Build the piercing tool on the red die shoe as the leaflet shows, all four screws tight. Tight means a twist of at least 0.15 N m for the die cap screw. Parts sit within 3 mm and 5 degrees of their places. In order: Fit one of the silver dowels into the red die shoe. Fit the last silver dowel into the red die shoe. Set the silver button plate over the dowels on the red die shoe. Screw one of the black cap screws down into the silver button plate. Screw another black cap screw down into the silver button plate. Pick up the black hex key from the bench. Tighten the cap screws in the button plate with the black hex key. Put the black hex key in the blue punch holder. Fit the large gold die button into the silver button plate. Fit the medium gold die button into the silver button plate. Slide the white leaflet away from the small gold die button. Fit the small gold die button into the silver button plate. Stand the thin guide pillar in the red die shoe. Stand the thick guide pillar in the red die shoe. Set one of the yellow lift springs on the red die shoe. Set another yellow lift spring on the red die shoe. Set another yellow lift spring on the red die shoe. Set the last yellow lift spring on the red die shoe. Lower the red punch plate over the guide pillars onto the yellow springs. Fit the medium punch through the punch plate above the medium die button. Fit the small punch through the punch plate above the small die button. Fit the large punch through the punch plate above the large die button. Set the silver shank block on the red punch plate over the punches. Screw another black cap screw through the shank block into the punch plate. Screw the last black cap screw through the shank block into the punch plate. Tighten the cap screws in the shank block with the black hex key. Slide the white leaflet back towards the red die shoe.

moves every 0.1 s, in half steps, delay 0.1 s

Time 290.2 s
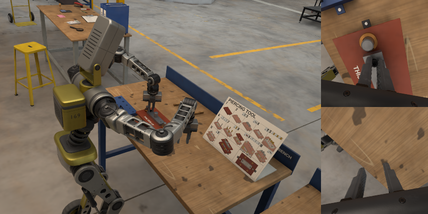C531 R549718528500600499600500506036e518669463 L508734620500600504600500503012e451661658

L500500500500580500500
L500500500502598500500
L500500500502606498500
L500500500500608500500
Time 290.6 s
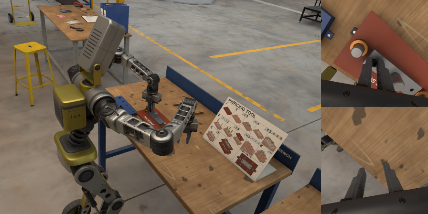C531 R549718528500600499600500506036e518669463 L508734620503600503581500442012e450662660

L500500500500610500500e495504505
L500500500500610500500
L500500500500608500500
L500500500500608500500
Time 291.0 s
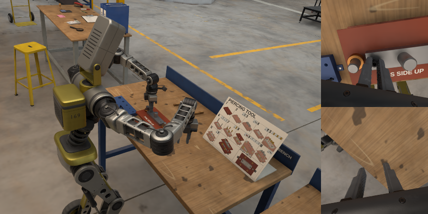C531 R549718528500600499600500506036e518669463 L508734620504600500511499401012e449664661

L500500500500608498500
L500500500500608498500
L500500500500610500500
L500500500502610500500
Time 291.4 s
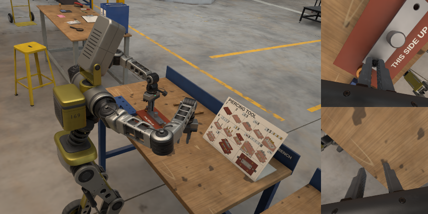C531 R549718528500600499600500506036e518669463 L508734620503600496434499425012e448667663

L500500500502608498500e502502498
L500500500500608498500
L500500500500610500500
L500500500500610500500
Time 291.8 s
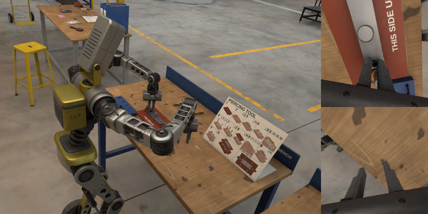C531 R549718528500600499600500506036e518669463 L508734620500600495400500498012e448669662

L500500502500608498500
L500500502500608498500
L500500502502608500500e505496495
L500500502502608500500
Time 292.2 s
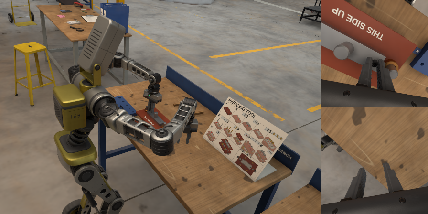C531 R549718528500600499600500506036e518669463 L508734620497600497432500573012e450671662

L500500502500610498500
L500500502500606498500
L500500502502588500500
L500500502502566500500
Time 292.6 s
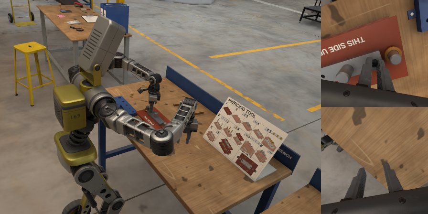C531 R549718528500600499600500506036e518669463 L508734620496600500505500600012e451671661

L500500502500536500500
hold
hold
L500500502500474500510
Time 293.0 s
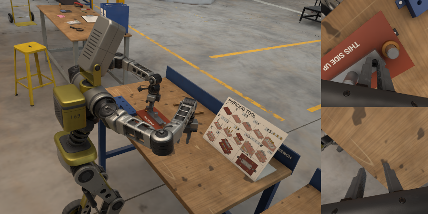C531 R549718528500600499600500506036e518669463 L508734620496600501528500596012e451672661

L498500502500444500500
L498500500500416500500
L500500498500396500500e498492502
L500500498500388502500
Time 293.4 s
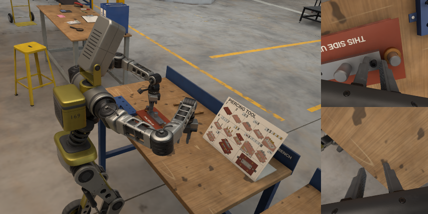C531 R549718528500600499600500506036e518669463 L507734620496600499479500598022e450672661

L500500498500388502500
L500500498500388500500
L500500498500388500500
L502500498498388500500e493492505
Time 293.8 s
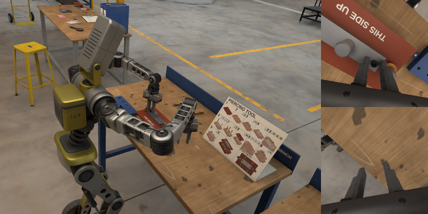C531 R549718528500600499600500506036e518669463 L508734620498600496412500548022e450670662

L502500500498388500500
L500500500500386500500
L500500500500386500500
L502500500500388500500e498486500
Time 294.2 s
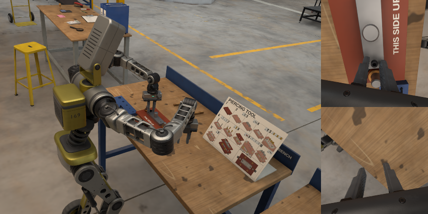C531 R549718528500600499600500506036e518669463 L508734619502600496407500464022e448669663

L502500502500388500500
L502500500500388500500
L500500500500388500500
L500500500498388500500
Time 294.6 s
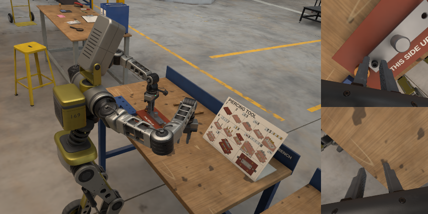C531 R549718528500600499600500506036e518668463 L508734620504600498466500406022e448666662

L500500502498386500500e503486494
L500500502500386502500
L500500500500388502500
L500500500500388500500
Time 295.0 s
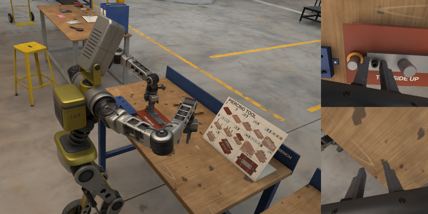C531 R549718528500600499600500506036e518669463 L508734620504600502550500413022e449664661

L498500502500388500500
L498500502500388500500
L500500500500390500500e506484491
L500500500500408500500
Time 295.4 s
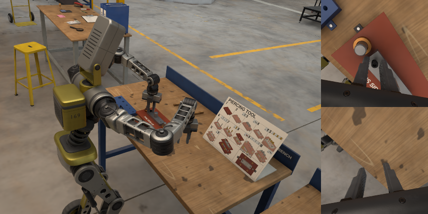C531 R549718528500600499600500506036e518669463 L508734620501600504598500481022e450662660

L500500500498436500479
L500500500500490500500
L500498500500542500500
L500498500500580500500
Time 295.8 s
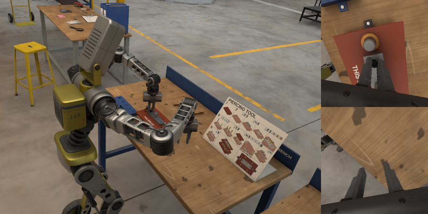C531 R549718528500600499600500506036e518669463 L508734620500600504600500509012e451661658

L500498500500602500500
L500498500500610500500
L500498500500612500500
L500498500500612498500
